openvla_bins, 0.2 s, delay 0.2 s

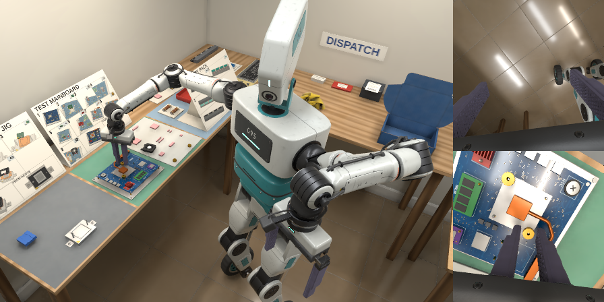R -461 45 1614, -5 77 64, -98 -17 12, 24. L 142 265 835, -5 77 64, -54 -56 63, 128. Base. Camera 1146, 5 -77 -64

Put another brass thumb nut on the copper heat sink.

150 115 136 130 92 98 60 128 128 128 128 128 128 255 128 128 128
